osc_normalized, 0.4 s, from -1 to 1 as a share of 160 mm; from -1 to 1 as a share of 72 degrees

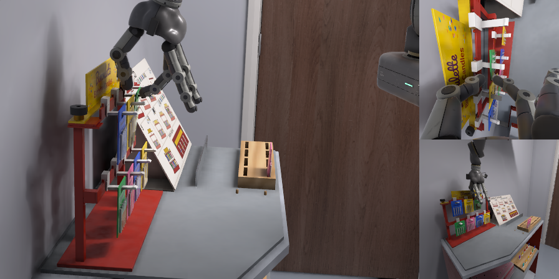R 692 -35 315, 29 -16 -94, -91 25 -32, 15, tips 0 -20 176, 30 121 160, 0 18 178, -30 120 161. Base. Camera 775 1270 564, -17 -95 -27, -99 17 4

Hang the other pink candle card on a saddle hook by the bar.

[-0.179, 0.040, 0.164, 0.005, 0.011, 0.000, 0.79, 0.000, 0.000, 0.000, 0.000, -0.002, 0.001, 0.000, 0.000, 0.000, 0.000, 0.000, 0.000, 0.000, 0.000, 0.000]
